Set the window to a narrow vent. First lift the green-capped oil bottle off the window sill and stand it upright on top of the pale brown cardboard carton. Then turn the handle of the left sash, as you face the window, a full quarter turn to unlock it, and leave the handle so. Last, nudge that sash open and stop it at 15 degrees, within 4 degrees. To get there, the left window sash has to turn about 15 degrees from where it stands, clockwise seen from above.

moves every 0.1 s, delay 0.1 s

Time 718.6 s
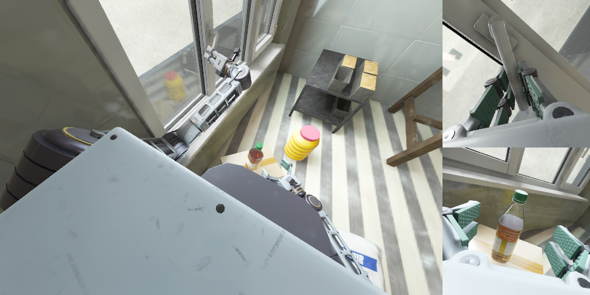C557 R569669332458517589590500543112e599622186 L493585438443498582566558547016e455616323

L492482487482499512500
L493481487482499512500
L493480488482498513500
L494479489482498513500
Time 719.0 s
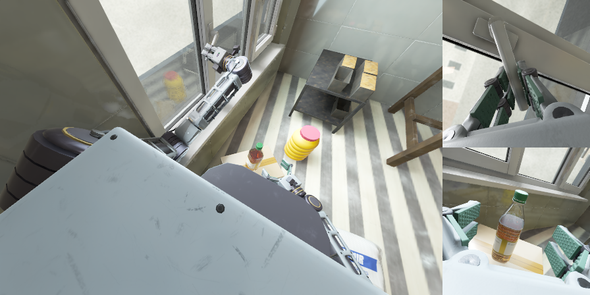C557 R569669332458517589590500543112e599622186 L491581434443510582555578529016e455615324

L494478490482499512500
L495478491482499512500
L495477492482499512500
L496476493482499512500
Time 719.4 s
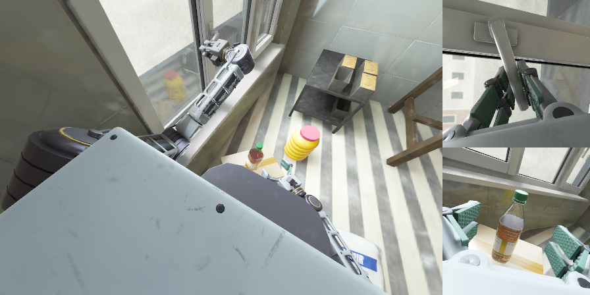C557 R569669332458517589590500543112e599622186 L489576432440519578542590511016e457612327

L497476494482499512500
L498471494483499512500
L499471495483499512500
R500498499 L500474495487499509500e516487509
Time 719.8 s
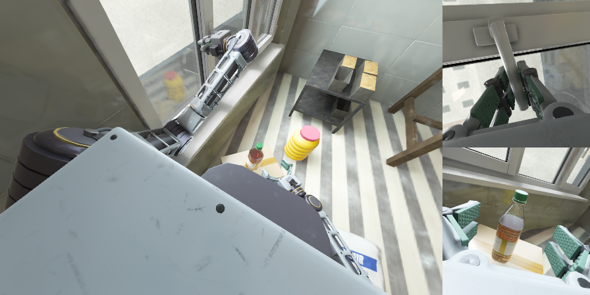C557 R569669332458517589591500543112e599622186 L489571431437527573528595489016e460608332

L500479496492500506500e516493503
hold
hold
L501479495496500504500
